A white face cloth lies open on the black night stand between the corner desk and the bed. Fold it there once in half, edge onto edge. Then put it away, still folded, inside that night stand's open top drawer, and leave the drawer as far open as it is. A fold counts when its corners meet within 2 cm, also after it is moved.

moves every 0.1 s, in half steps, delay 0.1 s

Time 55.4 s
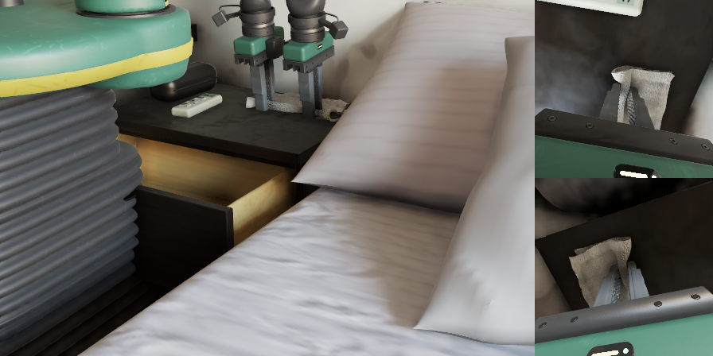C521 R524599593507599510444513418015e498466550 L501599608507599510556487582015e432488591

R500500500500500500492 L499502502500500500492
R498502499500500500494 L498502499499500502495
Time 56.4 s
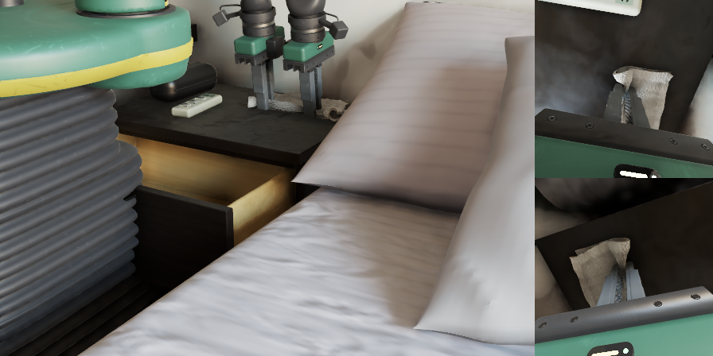C521 R524599593508599511444513418009e498465550 L501599608507599511556487582008e432488591

R495458494494500505500 L494458494493500504500
R491438489492500506500 L489438488492500506500
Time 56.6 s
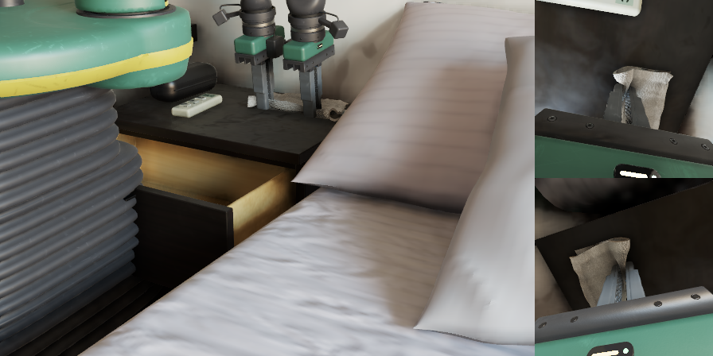C521 R524598593507599510444512418009e498465549 L501598608507599510556488582008e431488591

R483426480492500506500e480458477 L484426483492500506500
R476418468492500506500 L476420468492500506500
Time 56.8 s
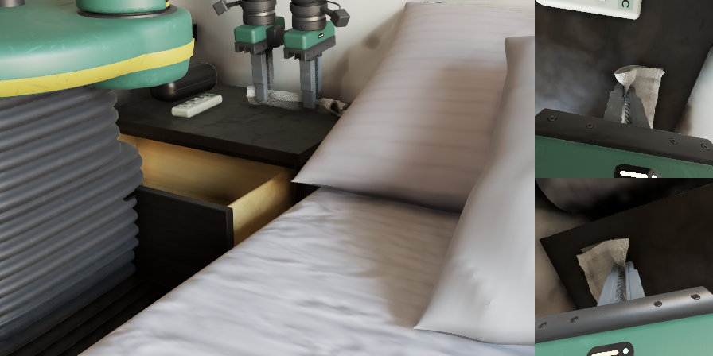C521 R523591591504600507444508418009e495458545 L500591607504600506556492582007e429482592

R469420457490500505500 L469420459492500506500
R471434460492500506500 L471432460492500506500
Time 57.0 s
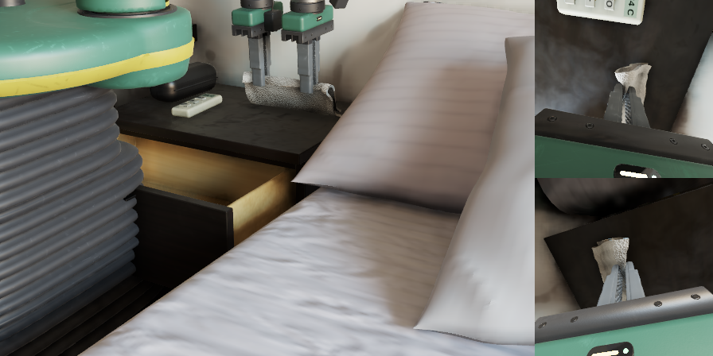C521 R521584589503600505444506418008e494455543 L498585604503600504556495583007e428479591

R478450468494500505500 L478450470494500505500
R489474482 L486474483
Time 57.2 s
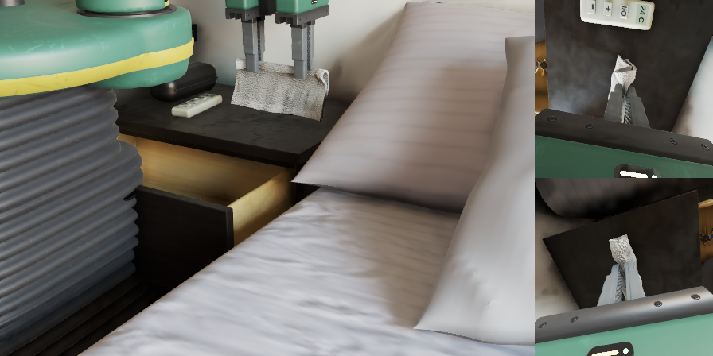C521 R518577585501600502443503418008e490450539 L495577600502600502556498583007e425473591

R494490492498500501500 L494490494498500501500
hold
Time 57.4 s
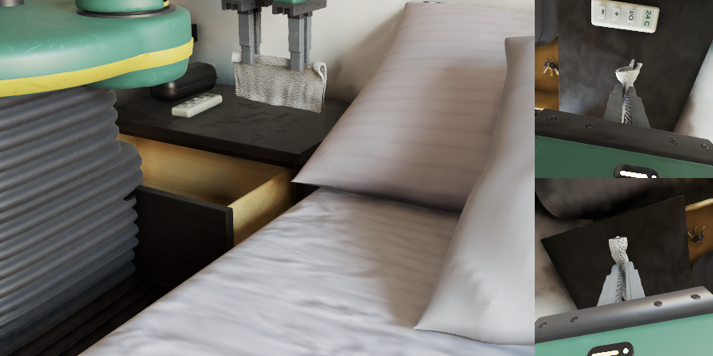C521 R517574582500600501444501417008e489448537 L494574598501600501556499583007e424470590

L498498499
hold
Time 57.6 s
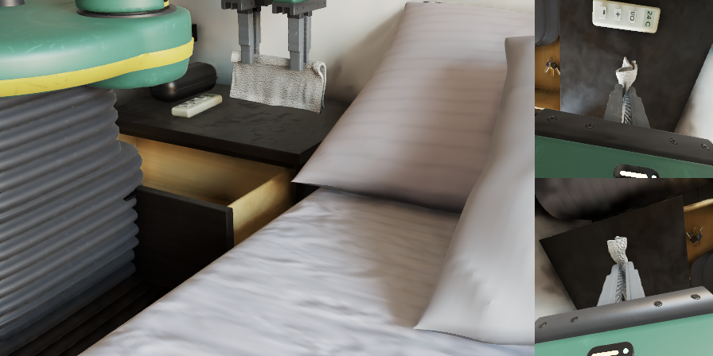C521 R517574582500600501444500417008e489448537 L494574598500600500556500583007e424471590

hold
B498500500
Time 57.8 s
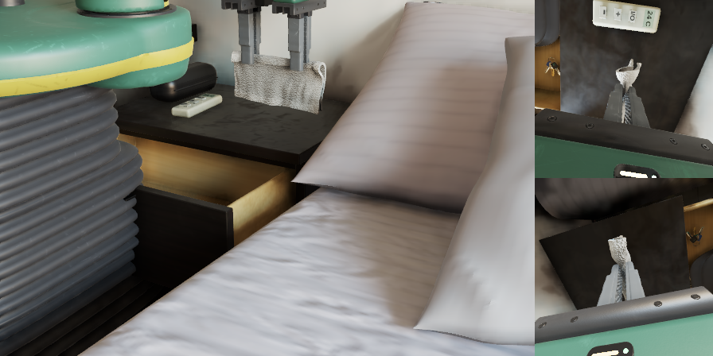C521 R517574582500600500444500417008e489448537 L494574598500600500556500583007e424471590

B489500500
R498496499 B474500500
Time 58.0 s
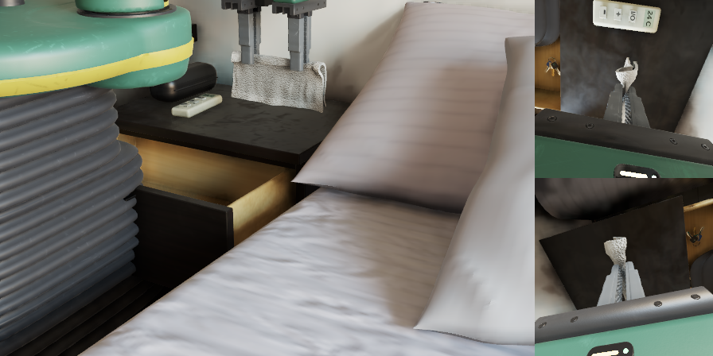C521 R517574582500600500444500417008e489448536 L494574598500600500556500583007e424471590

B459500500
B449500500
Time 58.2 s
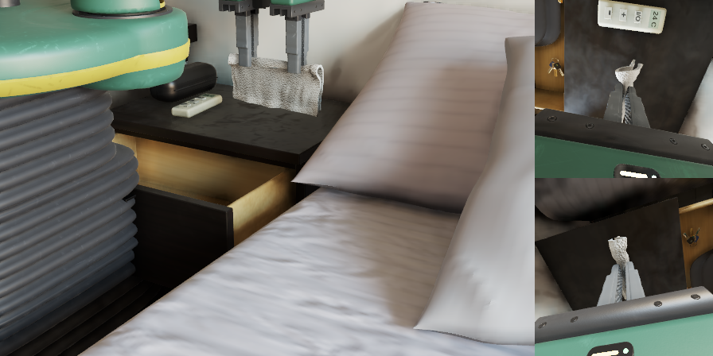C521 R515575579500600500444500417008e487448532 L492575594500600500556500583007e421471586

B446500500
B450500500
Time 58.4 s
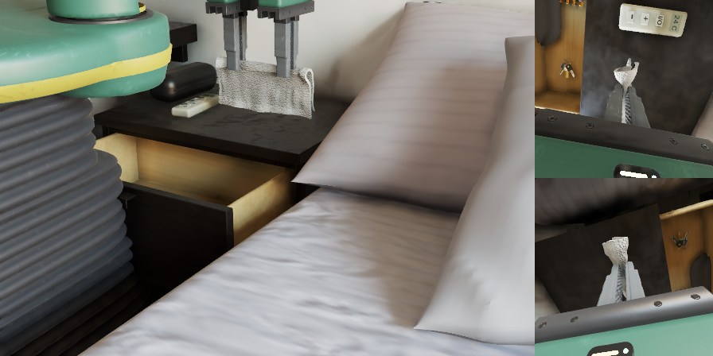C521 R509574568500600500444500417008e481448522 L486574584500600500556500583007e416470576

B459500500
B472500500
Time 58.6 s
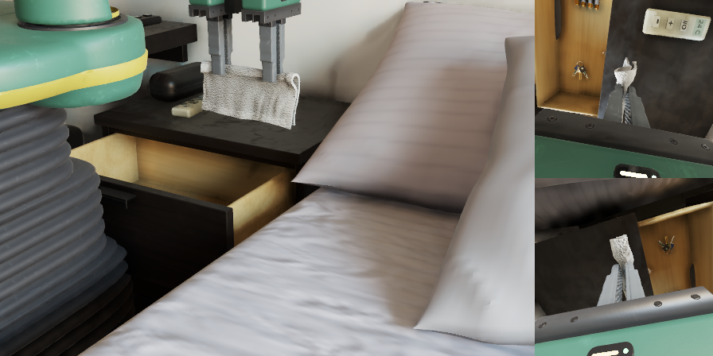C521 R503574558500600501444501417008e476448513 L480574573500600501556499583007e410471566

hold
hold
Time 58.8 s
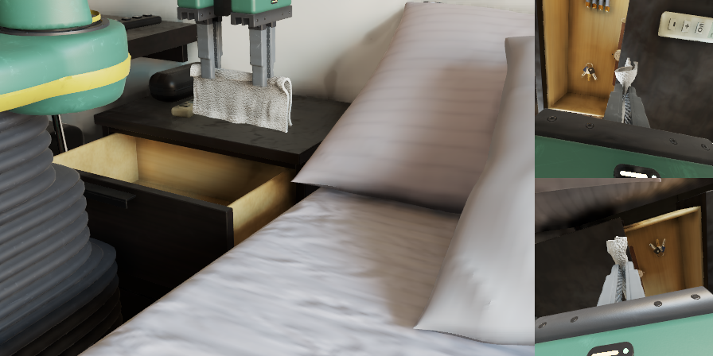C521 R500574552500600501444501417008e472448507 L477574567500600501556499583007e407471560

hold
hold
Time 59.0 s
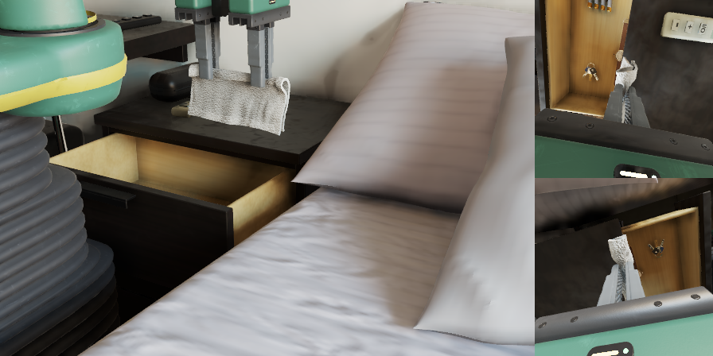C521 R500574552500600501444501417008e472448507 L477574567500600500556499583007e407471560

hold
hold
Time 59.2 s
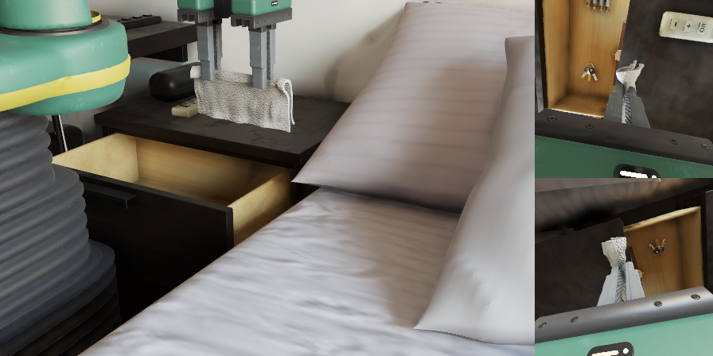C521 R500575553500600500444500417008e472448507 L477575568500600500556500583007e407471560

hold
hold
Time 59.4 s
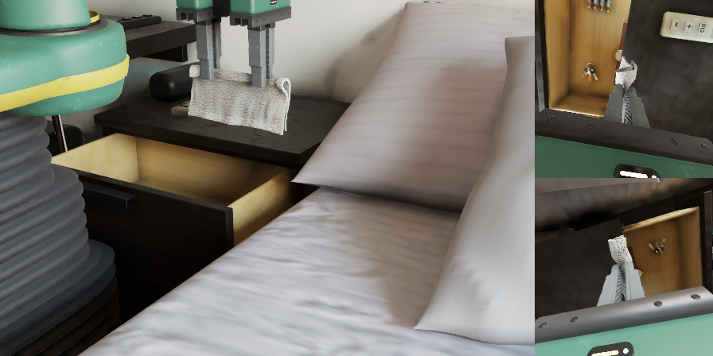C521 R500574552500600501444501417008e472448507 L477574568500600500556500583007e407471560

hold
hold
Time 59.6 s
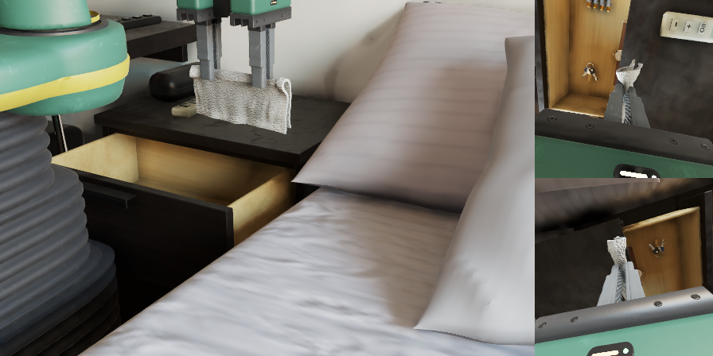C521 R500574552500600500444500417008e472448507 L477574568500600500556500583007e407471560

hold
hold
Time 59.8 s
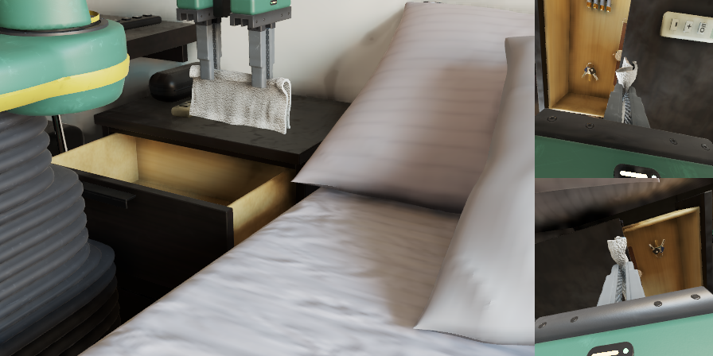C521 R500574552500600501444500417008e472448507 L477574568500600500556500583007e407471560

hold
hold
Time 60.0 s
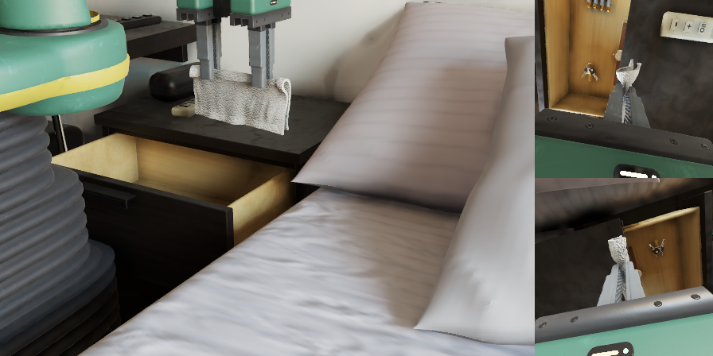C521 R500574552500600501444500417008e472448507 L477574568500600500556500583007e407471560

hold
hold
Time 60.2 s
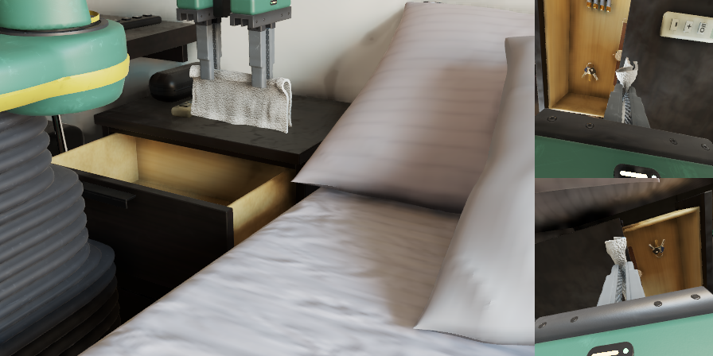C521 R500574552500600501444500417008e472448507 L477574568500600500556500583007e407471560

hold
hold
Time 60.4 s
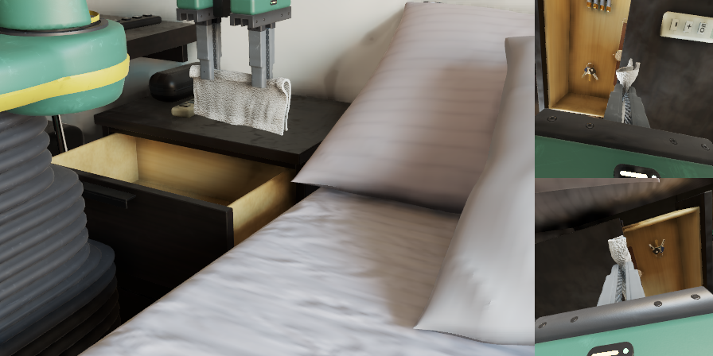C521 R500574552500600501444500417008e472448507 L477574568500600500556500583007e407471560

hold
hold
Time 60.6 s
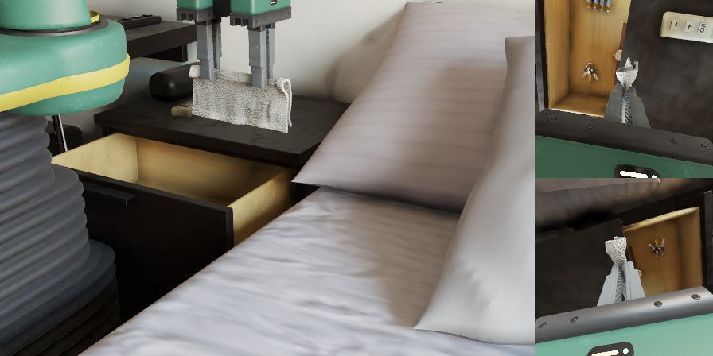C521 R500574552500600501444500417008e472448507 L477574568500600500556500583007e407471560

hold
hold
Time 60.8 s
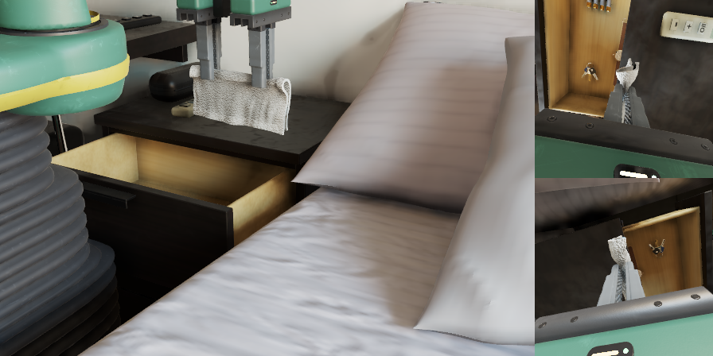C521 R500574552500600501444500417008e472448507 L477574568500600500556500583007e407471560

hold
hold
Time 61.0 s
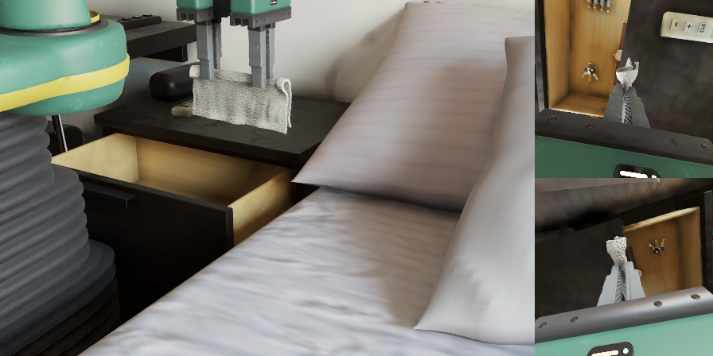C521 R500574552500600501444500417008e472448507 L477574568500600500556500583007e407471560

hold
hold
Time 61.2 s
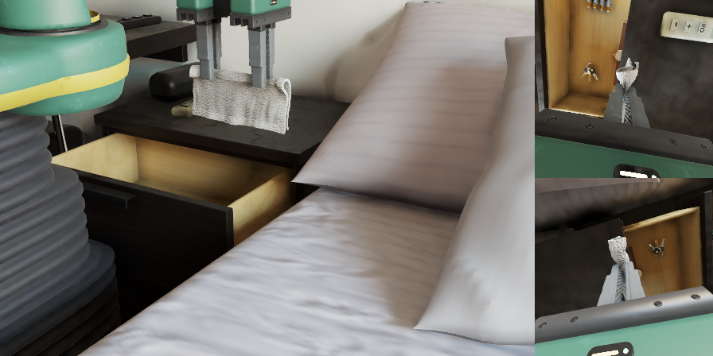C521 R500574552500600501444500417008e472448507 L477574568500600500556500583007e407471560

hold
hold
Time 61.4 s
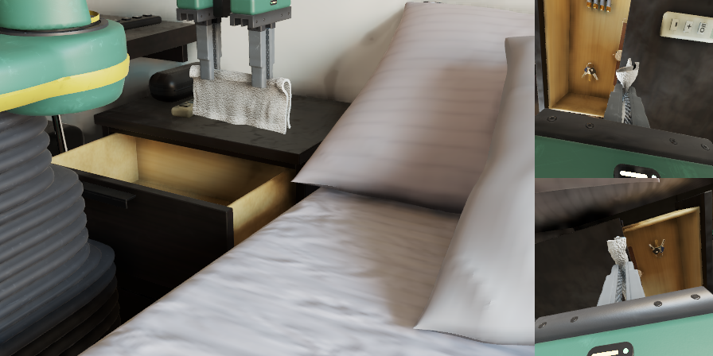C521 R500574552500600501444500417008e472448507 L477574568500600500556500583007e407471560

hold
hold
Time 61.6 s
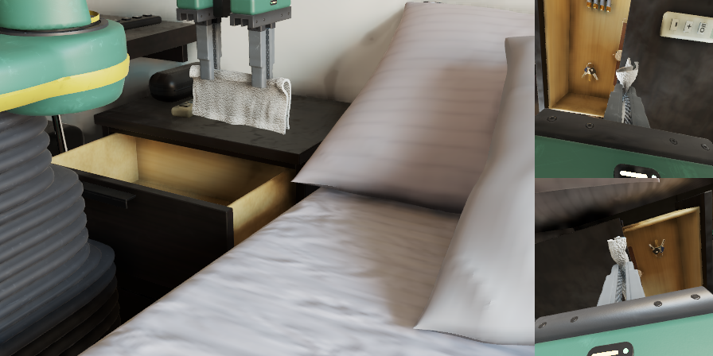C521 R500574552500600501444500417008e472448507 L477574568500600500556500583007e407471560

hold
hold
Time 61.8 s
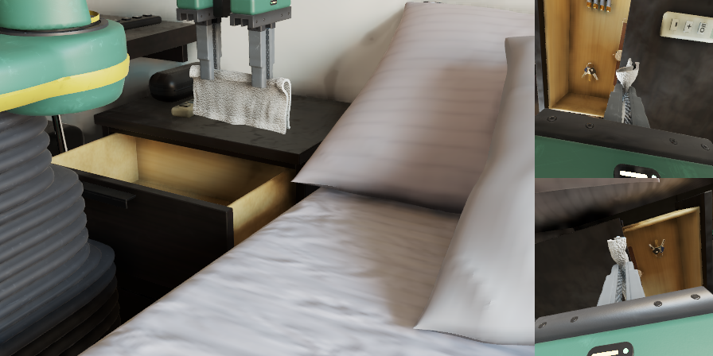C521 R500574552500600501444500417008e472448507 L477574568500600500556500583007e407471560

hold
hold
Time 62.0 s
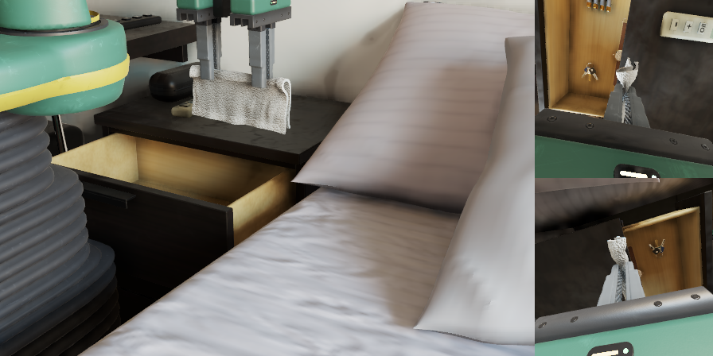C521 R500574552500600501444500417008e472448507 L477574568500600500556500583007e407471560

hold
hold
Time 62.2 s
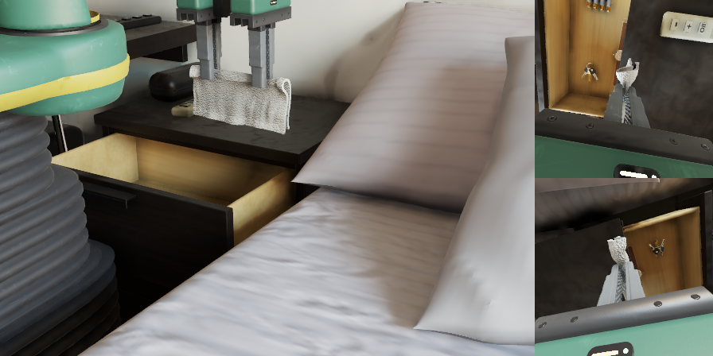C521 R500574552500600501444500417008e472448507 L477574568500600500556500583007e407471560

hold
hold
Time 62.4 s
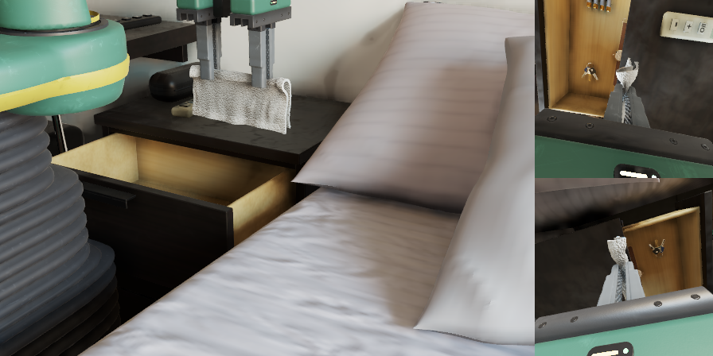C521 R500574552500600501444500417008e472448507 L477574568500600500556500583007e407471560

hold
hold
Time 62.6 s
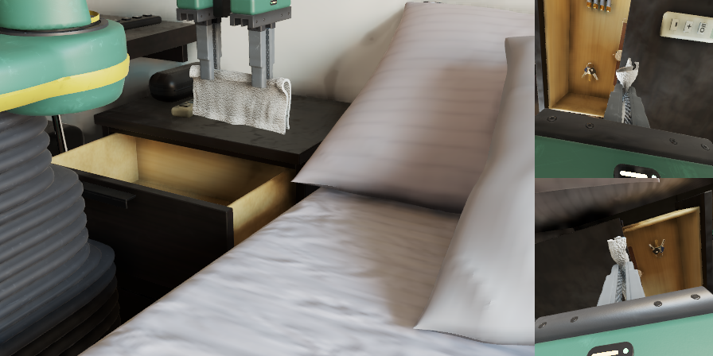C521 R500574552500600501444500417008e472448507 L477574568500600500556500583007e407471560

hold
Le496510513
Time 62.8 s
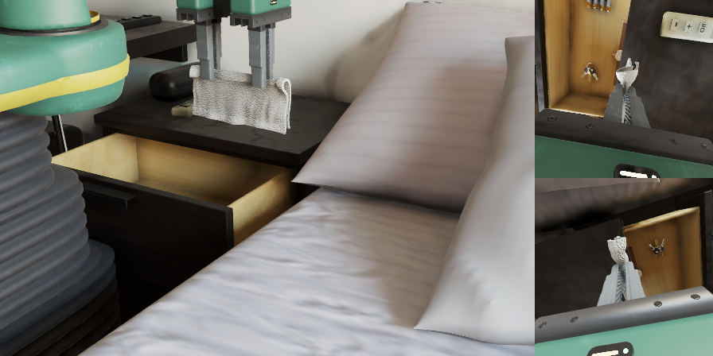C521 R500574552500600501444500417008e472448507 L477574568500600500556500583007e407471560

Le493516523
R484498499 L484498499
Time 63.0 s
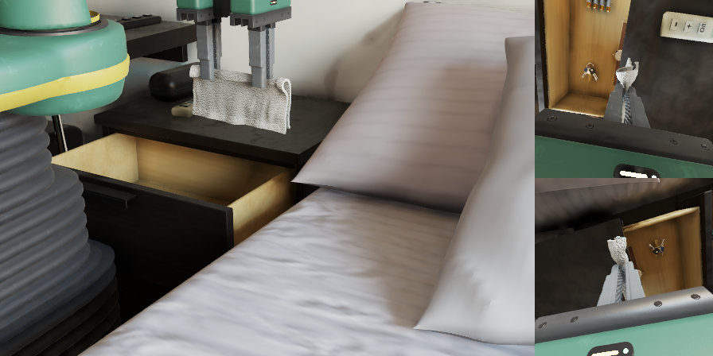C521 R500574552500600501444500417008e472448507 L477574568500600500556500583007e406471561

R463500499500498500500 L463500497500498500500
R435502499500496500500 L434504497500496500500
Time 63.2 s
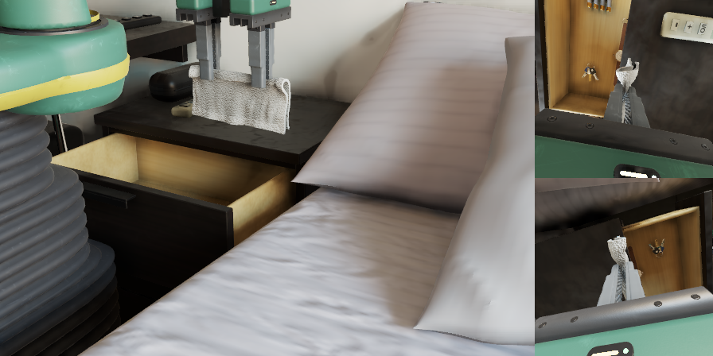C521 R499574552500600500443500418008e472448507 L476574568500600500556500583007e405472563

R411506498500496500500 L407506497
R400520499498496499500 L399520496498496501500
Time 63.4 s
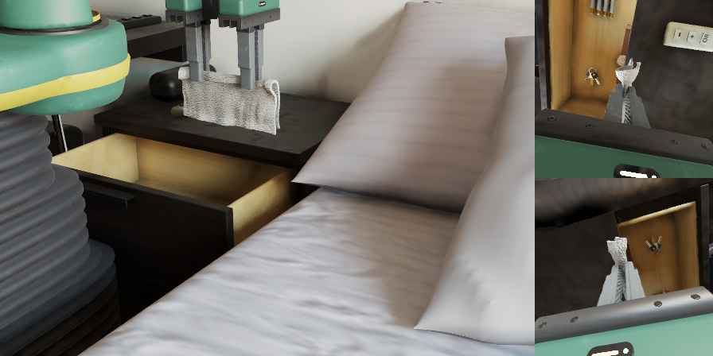C521 R493575552500600501445500417008e469446507 L470575567500600501555499583007e401468564

R406540500498494499500 L403538497498496501500
R432566502 L429566501499496502500
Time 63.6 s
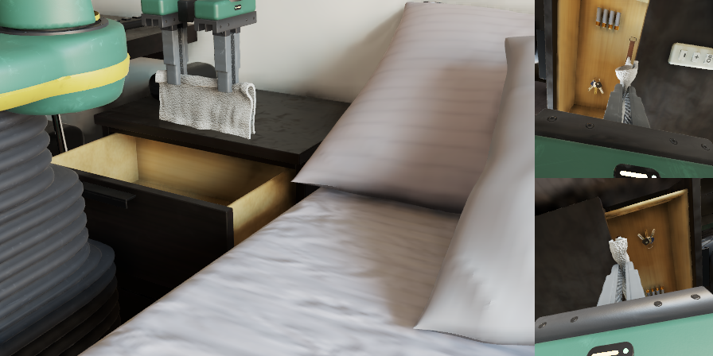C521 R483577552500600500446500416008e465445509 L459577567500600500554499584007e396462565

R465590506 L463590503499498502500
R490604505 L489604503
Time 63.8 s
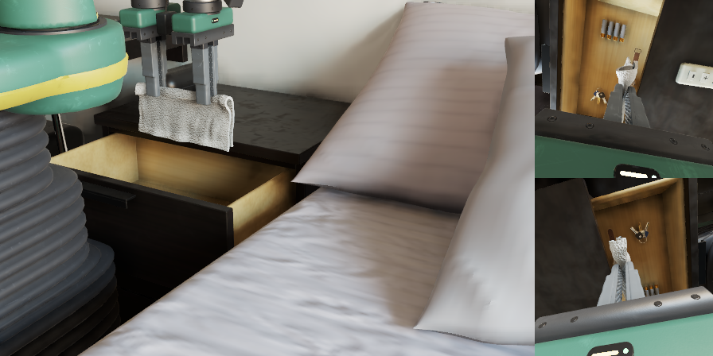C521 R475584553500600500447500415008e463448514 L451584567500600500553500585007e394462566

R500608506 L500606506
R503602503 L501602504
